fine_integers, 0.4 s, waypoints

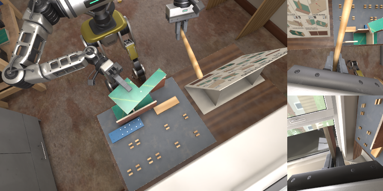R 517 -63 282, 94 31 -13, -12 -4 -99, 7. L 424 227 314, 31 -8 -95, -26 -97 0, 12. Base. Camera 754 -88 806, -33 11 -94, 47 88 -6
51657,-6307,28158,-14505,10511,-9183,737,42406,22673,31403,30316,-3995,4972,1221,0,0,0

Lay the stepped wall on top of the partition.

49151,-12744,24193,-12085,12053,-12110,0,42387,22684,31454,30317,-3992,4977,0,18,0,1
